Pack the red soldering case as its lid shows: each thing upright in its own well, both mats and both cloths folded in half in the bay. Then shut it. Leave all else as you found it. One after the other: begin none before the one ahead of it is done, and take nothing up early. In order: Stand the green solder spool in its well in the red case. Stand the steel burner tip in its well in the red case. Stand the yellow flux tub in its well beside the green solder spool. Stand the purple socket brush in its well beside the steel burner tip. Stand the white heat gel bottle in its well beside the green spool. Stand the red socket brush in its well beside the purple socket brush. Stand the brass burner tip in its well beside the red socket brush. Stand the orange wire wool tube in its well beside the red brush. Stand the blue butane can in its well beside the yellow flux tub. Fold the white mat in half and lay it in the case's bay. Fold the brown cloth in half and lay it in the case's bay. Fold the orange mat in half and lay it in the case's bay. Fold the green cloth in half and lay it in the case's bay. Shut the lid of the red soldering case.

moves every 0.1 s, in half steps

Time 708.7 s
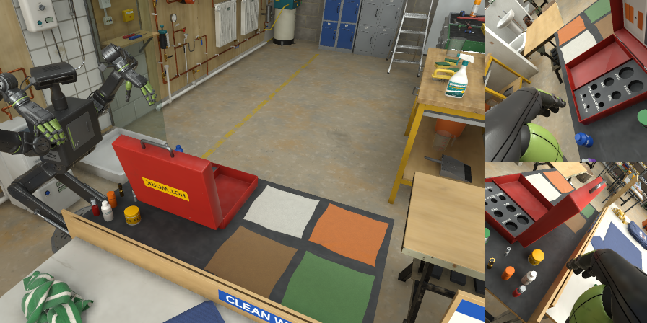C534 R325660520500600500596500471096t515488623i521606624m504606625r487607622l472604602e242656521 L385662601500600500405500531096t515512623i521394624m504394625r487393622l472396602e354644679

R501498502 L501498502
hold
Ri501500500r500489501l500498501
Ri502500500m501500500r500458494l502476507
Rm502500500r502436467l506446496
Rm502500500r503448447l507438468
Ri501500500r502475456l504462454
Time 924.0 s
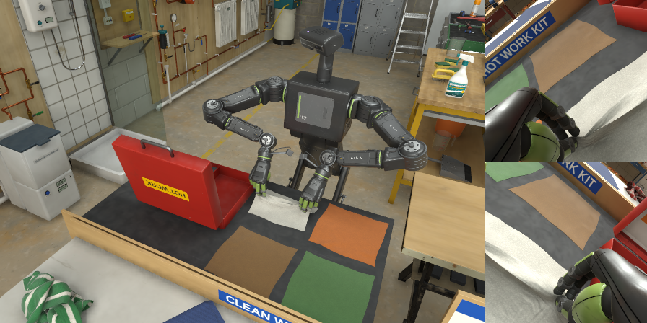C534 R522736537505600498461500408000t516542622i524554625m506553623r490543556l478541551e467673603 L562737515491599506557501582000t515461624i525449625m505448624r490457556l478458551e649666504

L502494501
hold
hold
hold
R499492502 L501492502
R498486501 L500486500
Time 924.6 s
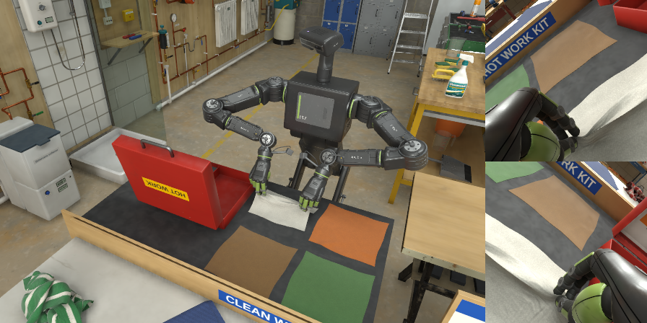C534 R522736537505600498461500408000t516542622i524554625m506553623r490543556l478541551e466673603 L562736515491599506557501582000t515461624i525449625m505448624r490457556l478458551e649666504

R498480501 L502480499
R500476500 L502476501
R499472498 L500474500
R498470499 L500472500
R497468497e498478499 L502468499
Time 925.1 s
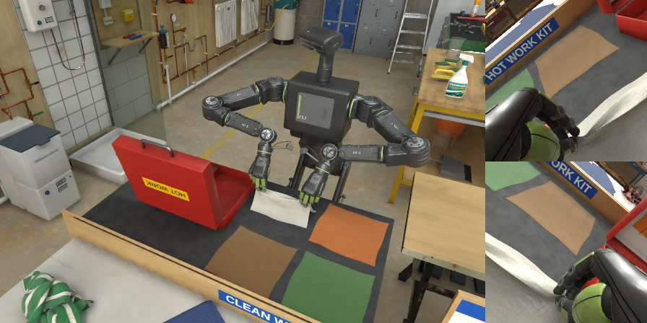C534 R522730537505600498461500408000t516542622i524554625m506553623r490543556l478541551e466669603 L562730515491599505557501582000t515461624i525449625m505448624r490457556l478458551e650663504

R497466497e498476499 L502464499e502472499
R498462499e498478501 L502462499
R498460499e495476504 L500460500
R497458497e498476501 L500456500502500499500
R497454497e498474501 L502454499
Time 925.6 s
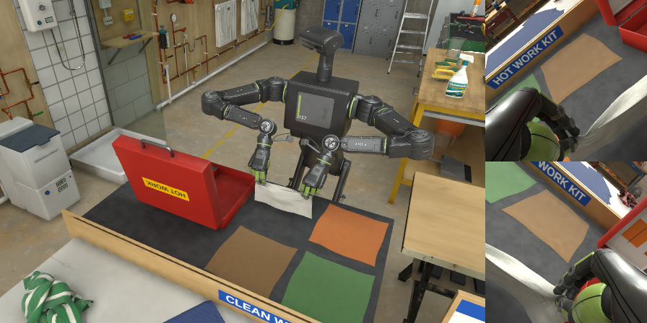C534 R521718535505600498461500408000t516542622i524554625m506553623r490543556l478541551e465663603 L562718514491599506557500582000t515461624i525449625m505448624r490457556l478458551e651656505

R497456497 L502456499
R497458497 L502458499
R495460497 L500460500
R498464499 L500464500
R498468499 L502468499
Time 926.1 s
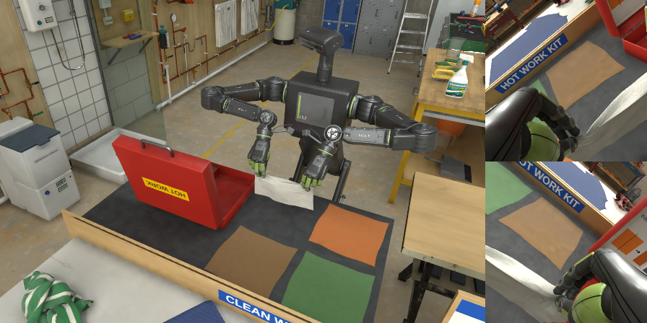C534 R520708534505600498461500408000t516542622i524554625m506553623r490543556l478541551e465657604 L562708514491599506557500582000t515461624i525449625m505448624r490457556l478458551e653650506

R498470499 L502470499
R498472499 L502472499
R498476501 L502476499
R498478499 L502480499
R498482499 L500482500
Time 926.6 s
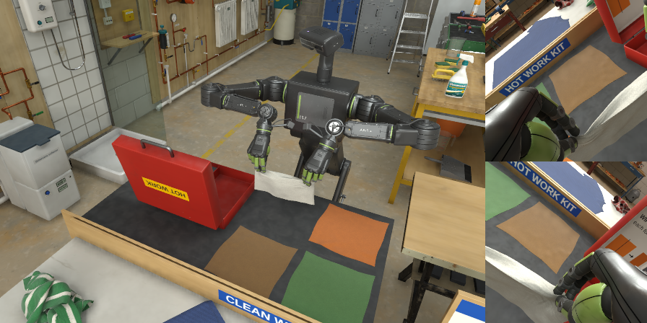C534 R520702533504600498461500408000t516542622i524554625m506553623r490543556l478541551e465654604 L562702513491599506558500582000t515461624i525449625m505448624r490457556l478458551e654647506

R498488501
L502496501
L502498501
hold
hold
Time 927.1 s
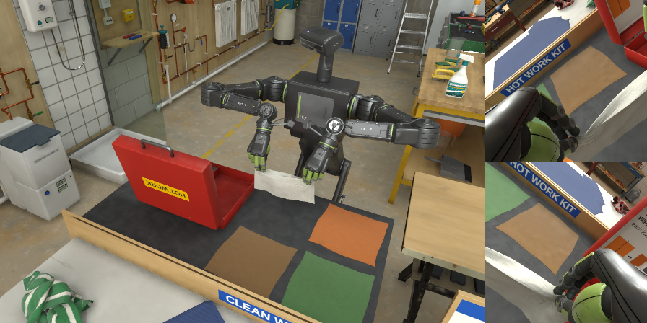C534 R520701533504600498461500408000t516542622i524554625m506553623r490543556l478541551e465653604 L562701513491599506557500582000t515461624i525449625m505448624r490457556l478458551e654646506

hold
hold
hold
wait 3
B500500499
B500501492
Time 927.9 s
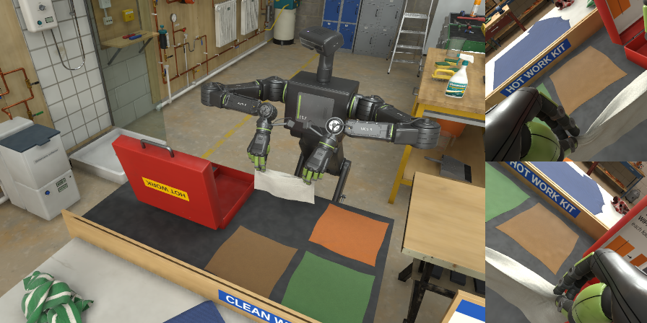C534 R520701533504600498461500408000t516542622i524554625m506553623r490543556l478541551e465653604 L562701513491599506558500582000t515461624i525449625m505448624r490457556l478458551e654646506

B501503481
B501505469
B502506458
B502508448
B502509440
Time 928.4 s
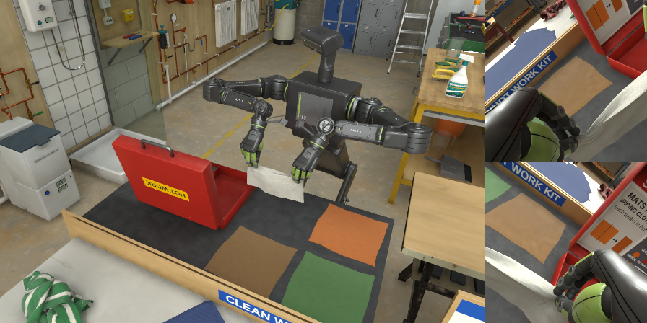C534 R513701539504600498451500413000t516542622i524554625m506553623r490543556l478541551e467653618 L553701515492599507566500575000t515461624i525449625m505448624r490457556l478458551e641646497

B503510434
B504510428
R499500502 B503511425
B503511423
B503511423
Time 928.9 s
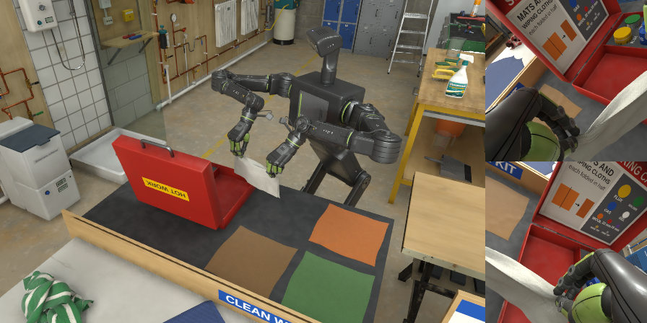C534 R497701561503600497428500431000t516543622i524554625m506553623r490543556l478541551e475653647 L528701526494599509585500552000t515461624i525449625m505448624r490457556l478458551e610646483

B504511426
B503511430
B503509437
B502508445
B502507454
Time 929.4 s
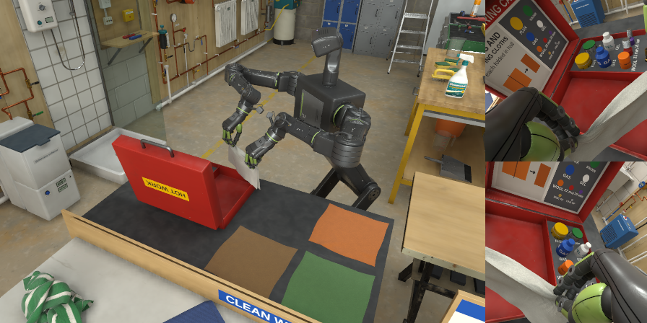C534 R489701582502600496413500451000t516543622i524553625m506553623r490543556l478541551e490653671 L511701540497599510596500529000t515461624i525449625m505448624r490457556l478458551e579646478

B501505464
B501503476
B501502488
hold
hold
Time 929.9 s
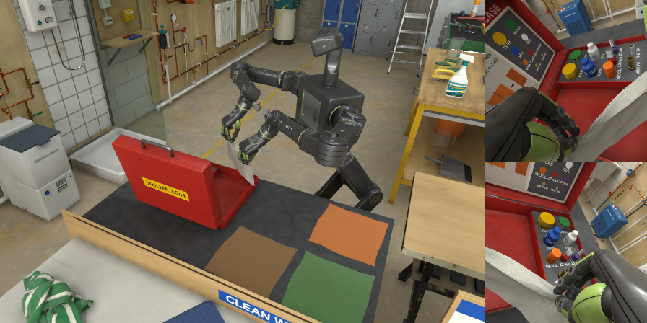C534 R488701589502600496409500458000t516543622i524553625m506553623r490543556l478541551e496653678 L506701546498599511598500521000t515461624i525449625m505448624r490457556l478458551e569646478

hold
hold
R502498501 L502498501
hold
hold
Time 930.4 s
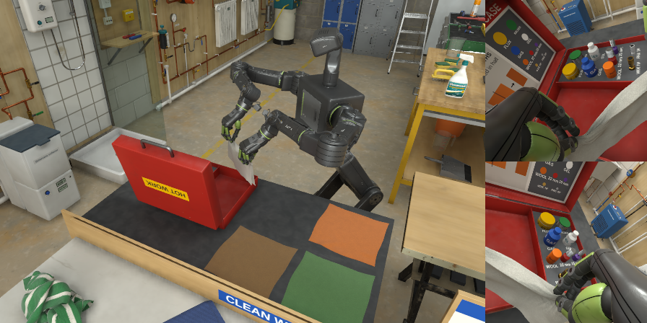C534 R488701589502600496409500458000t516543622i524553625m506553623r490543556l478541551e496653677 L506701546497599511598500522000t515461624i525449625m505448624r490457556l478458551e569646478

hold
hold
hold
hold
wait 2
R500500500500502500500 L495500495500504500500
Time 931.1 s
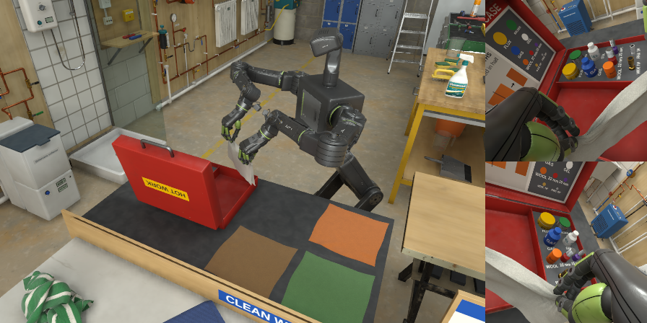C534 R488701588502600496409500458000t516543622i524553625m506553623r490543556l478541551e496653677 L506701546497599511598500521000t515461624i525449625m505448624r490457556l478458551e569646478

R498500499500506500500 L487500491500506500500
R497500497500510500500 L482500488500508500500
R496500495500510500500 L480500487500510500500
R496500495500512500500 L477500485498512501500
R496502493500514500500 L473500485498514501500
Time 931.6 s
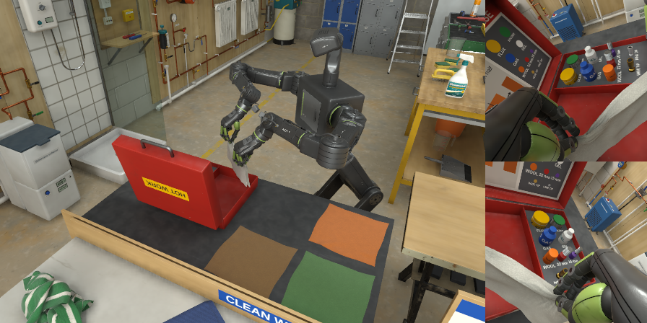C534 R487701587502600495406500467000t516543622i524553625m506553623r490543556l478541551e495653674 L500701542498599510599500512000t516461624i525449625m505448624r490457556l478458551e570647478

R495502491500516500500 L468500482500516500500
R495502491500516500500 L466502480500518500500
R495502489500518500500 L464502481498518501500
R495500489500518500500 L462500481498518501500
R495500489501518502500 L462500481500518500500e491500505
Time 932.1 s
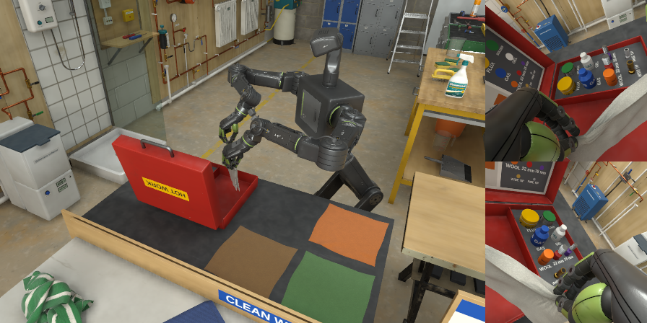C534 R485702583501600495402500483000t516543622i524553625m506554623r490543556l478541551e493653667 L490702537501599510600500496000t516461624i525449625m505448624r490457556l478458551e570649478

R494502487501518502500 L462502481500520500500e491498505
R494502487500518500500 L462500481498520501500
R496502486500518500500 L460500484498518501500
R496500485500518500500 L461500486499518502500
R494500485500518500500 L461502486501518502500
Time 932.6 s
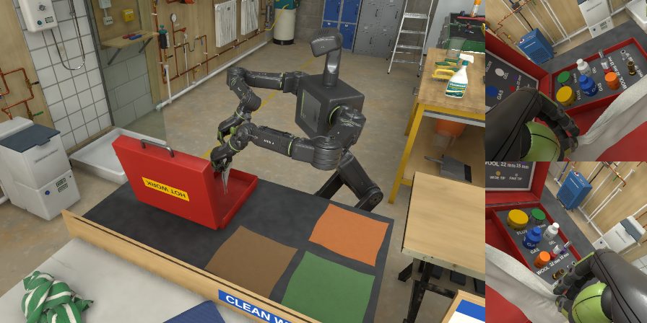C534 R483702579500600495400500500000t516543622i524553625m506554623r490543556l478541551e492654658 L479702533502600510598500478000t516461624i525449625m505448624r490457556l478458551e566650480

R494500485500518500500 L461500486500518500500
R496502485500518500500 L461500486498520501500
R495502483500518500500e501494465 L461502488498520501500
R493500483500518500500 L463502487498518501500
R495498483500518500500 L464500489499518502500
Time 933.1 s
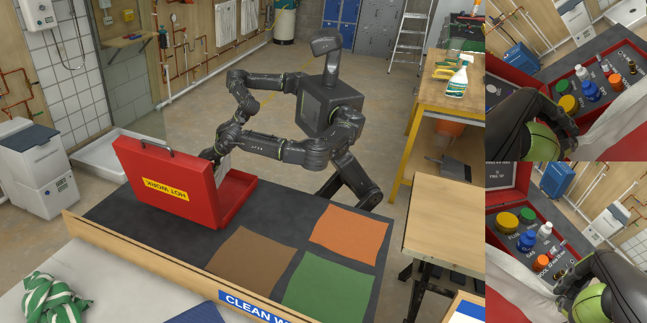C534 R481703574499600495401500515000t516543622i524553625m506554623r490543556l478541551e492653648 L469703530504600509593499463000t516461624i525449625m505448624r490457556l478458551e558653484

R498500484500516500500e503494466 L467500492501516502500
R496500485500514500500e504486470 L471502493500514500500
R496500486500512500500e504486476 L473500493498512501500
R497500490500510500500e504494476 L478500496498512501500
R497498490498508501500e504494482 L482498496498510501500
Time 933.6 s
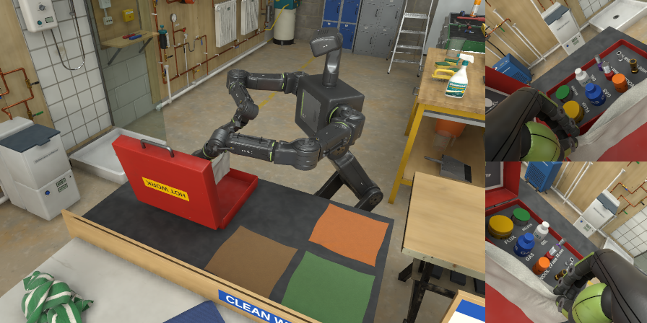C534 R479704569499600495404500529000t516543622i524553625m506554623r490543556l478541551e493651641 L460704527505600508587500450000t516461624i525449625m505448624r490457556l478458551e551656490

R498498492498508501500e502502485 L487498497501508502500
R501498496500506500500e501504489 L490498501501506502500
hold
R501498502
hold
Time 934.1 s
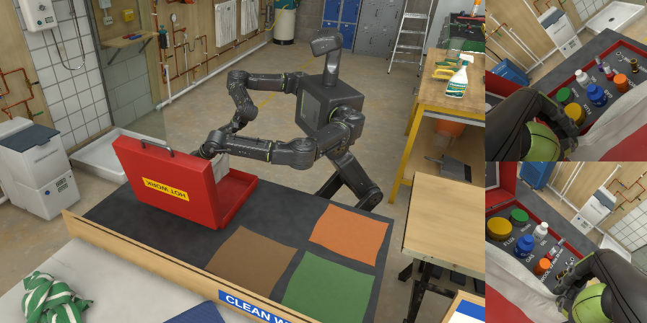C534 R479704568498600495405500532000t516543622i524553625m506554623r490543556l478541551e493651638 L458704527504600508585500447000t516458623i524452624m505448624r490457556l478458551e549657492

hold
Lm501510495
hold
hold
hold
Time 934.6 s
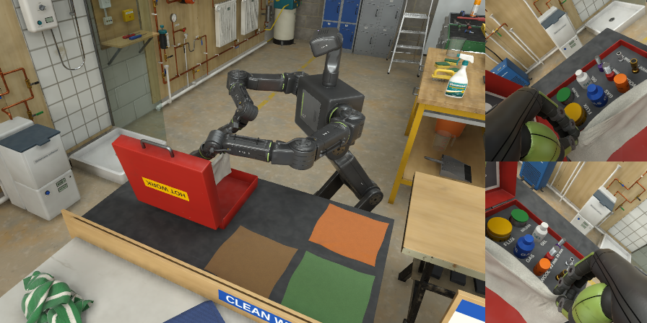C534 R479704568498600495405500532000t516543622i524553625m506554623r490543556l478541551e493651638 L458704527504600508585501447000t517458623i524451625m508448625r490457556l478458551e549657492

Lt500482492
hold
hold
hold
hold
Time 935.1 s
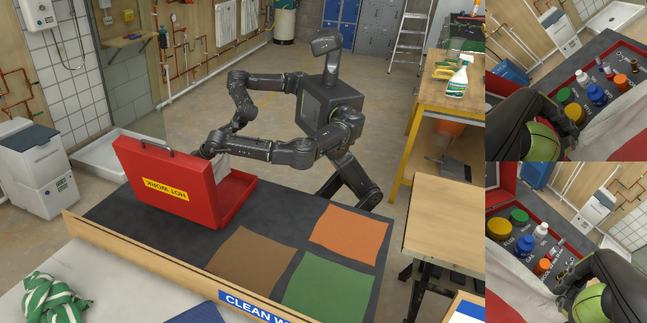C534 R479704568498600495405500532000t516543622i524553625m506554623r490543556l478541551e493651638 L458704527504600508585501447000t518458623i524451625m508448625r490457556l478458551e549657492

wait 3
R499506504 L499504502
R497512505 L497512503
R496518507 L495516505
R494520508 L493518506
R494520508 L493520506
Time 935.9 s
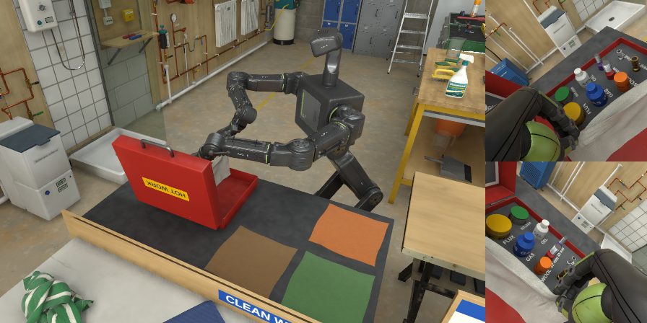C534 R477708569498600495405500532000t516543622i524553625m506554623r490543556l478541551e493653639 L457707528504600508585501447000t518458623i524451625m508448625r490457556l478458551e548659493

R494520508 L493522506
R494522508 L493522506
R491522506 L493522506
R489520507 L491520506
R488518509 L488518508
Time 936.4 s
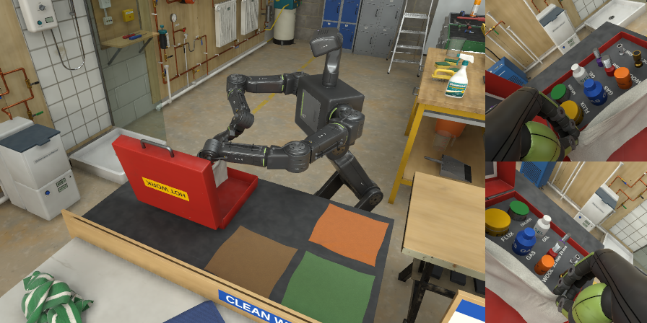C534 R475714570499600495405500532000t516543622i524553625m506554623r490543556l478541551e492657641 L454714529504600508585501447000t518458623i524451625m508448625r490457556l478458551e545663496

R487516512 L486516510
R485516512 L486516510
R485516512 L484514511
R486514510e499504504 L486512510
R490514509e499504504 L492514508
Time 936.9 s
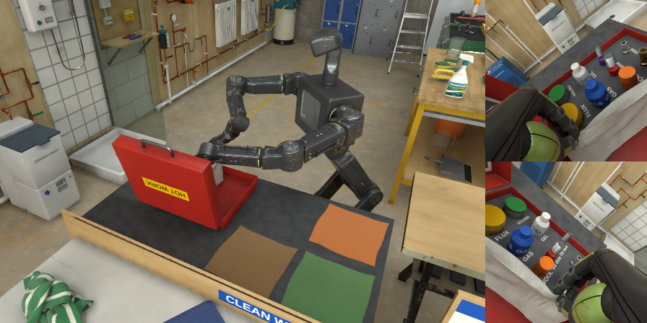C534 R470719572499600495405500532000t516543622i524553625m506554623r490543556l478541551e492659643 L450719531504600508585500447000t518458623i524451625m508448625r490457556l478458551e541666501

R495514505e499506498 L497516503
R502514501 L502514501
R504510501 L504508499e495498504
R504506501 L504504499e495494504
Le495504505
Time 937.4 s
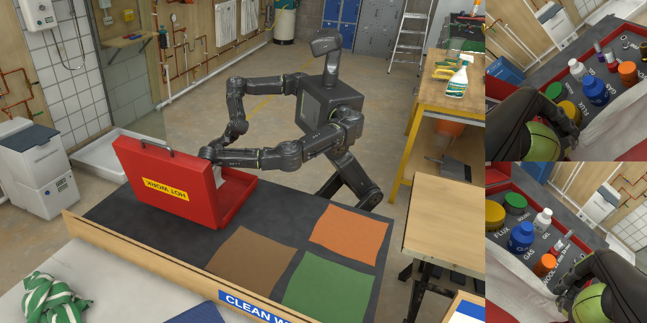C534 R470723573498600495405500532000t516543622i524553625m506554623r490543556l478541551e492661643 L449723531504600508585500447000t518458623i524451625m508448625r490457556l478458551e541667502

hold
hold
hold
hold
hold
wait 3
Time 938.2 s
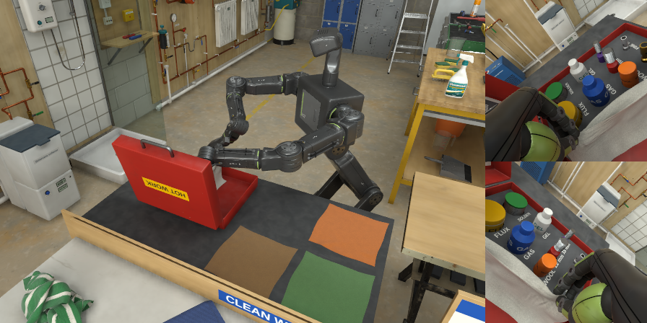C534 R470723573498600495405500532000t516543622i524553625m506554623r490543556l478541551e492660643 L449722531504600508585501447000t518458623i524451625m508448625r490457556l478458551e541667502

R508498500 L508498498
R515498496 L515498494
R521498492 L520498490
R524498489 L524500489
R526500489 L526500489
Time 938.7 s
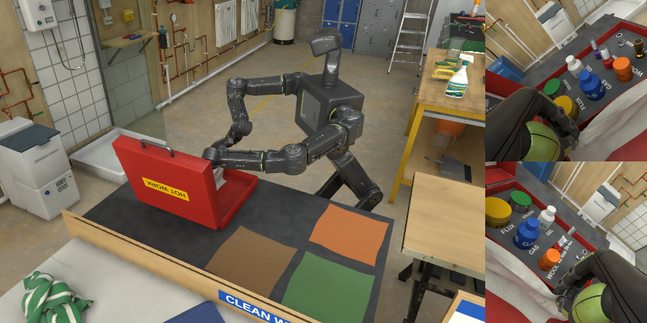C534 R474723570498600495405500532000t516543622i524553625m506554623r490543556l478541551e492661641 L454723529504600508585501447000t518458623i524451625m508448625r490457556l478458551e544667498

R528500490 L528500488
R528502490 L528502488
R528502488 L528504488
R526504489 L528506488
R526506491 L528506488
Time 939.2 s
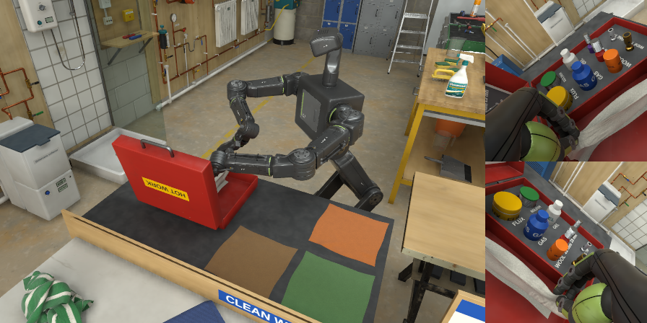C534 R481724567498600495405500532000t516543622i524553625m506554623r490543556l478541551e493662636 L461724526504600508585501447000t518458623i524451625m508448625r490457556l478458551e550667491

R526508491 L528508488e516496483
R526508491 L526510489e517498485
R526510491 L524508489
R525512491 L525512491
R525514491 L525514491
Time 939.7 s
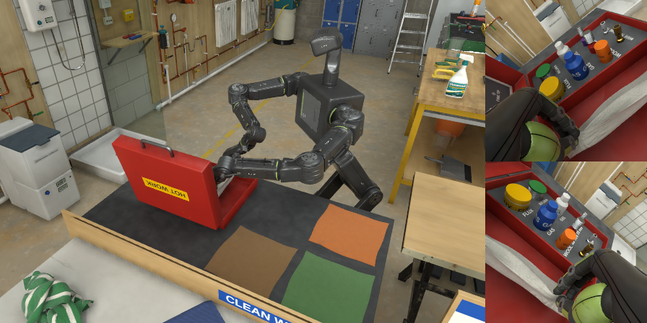C534 R488728563498600495405500532000t516543622i524553625m506554623r490543556l478541551e495665631 L467727522504600508585501447000t518458623i524451625m508448625r490457556l478458551e556668486

R523514492 L524516489
R523514492 L523516492
R521516492 L523516492
R521520494 L521518492
R519520495 L519520493
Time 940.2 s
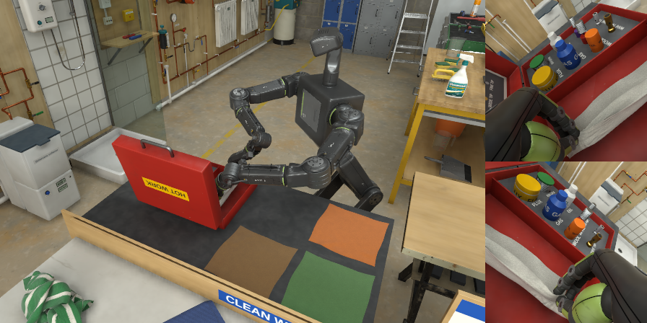C534 R494733560498600495405500532000t516543622i524553625m506554623r490543556l478541551e496669627 L473733519504600508585501447000t518458623i524451625m508448625r490457556l478458551e561670483

R517520495e506506484 L517520493
R517520495e507508481 L517520493
R515520496 L515522494498500499500
R512522497 L512520497
R508522500 L508520498
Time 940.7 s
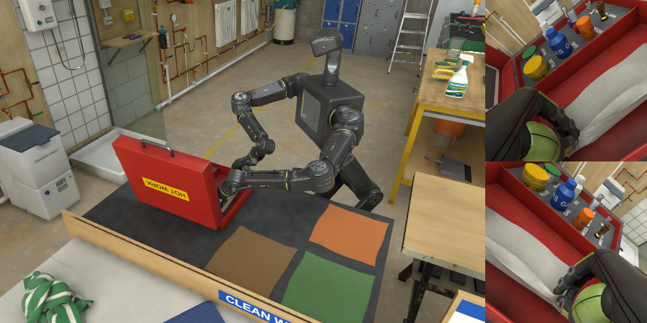C534 R497739559498600495405500532000t516543622i524553625m506554623r490543556l478541551e498672623 L477739517505600507585500447000t518458623i524451625m508448625r490457556l478458551e564673481

R506518500 L506518498
R506514500 L504514501
R504512501 L504510501
hold
R501500504 L502502499
